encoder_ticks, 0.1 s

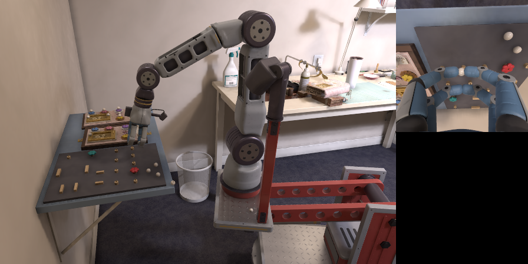R joints -16 -6 124 3 47 -95, 709 120 876, 24 10 -97, -34 94 2, 8, tips 19 -12 130, 18 11 131, -18 6 130, -18 -6 130. Torso joints 153. Base. Camera 387 1019 1382, 9 -89 -44, -99 -11 0
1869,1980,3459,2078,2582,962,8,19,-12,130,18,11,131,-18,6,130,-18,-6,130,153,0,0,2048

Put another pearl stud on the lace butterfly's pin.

1962,2015,3425,2106,2586,852,0,19,-6,127,18,1,126,-18,-2,126,-18,2,126,153,0,0,2048
